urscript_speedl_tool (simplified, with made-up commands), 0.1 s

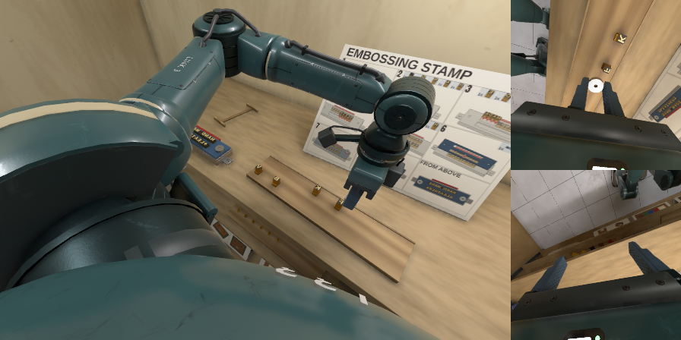R 438 183 -236, 0 100 0, -65 0 76, 110. L 200 356 256, 1 100 0, 57 0 82, 26. Base. Head 49 47. Camera 440, 0 73 68, 100 0 0

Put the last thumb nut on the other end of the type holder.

right: speedl(in_tool([0.000, 0.000, 0.000, 0.00, 0.00, 0.00]), a=5)
right: rq_move(0)
left: speedl(in_tool([0.227, 0.041, -0.001, 0.01, 0.03, -1.32]), a=5)
left: rq_move(254)
set_base([0.000, 0.000, 0.00])
set_head([0.00, 0.00])
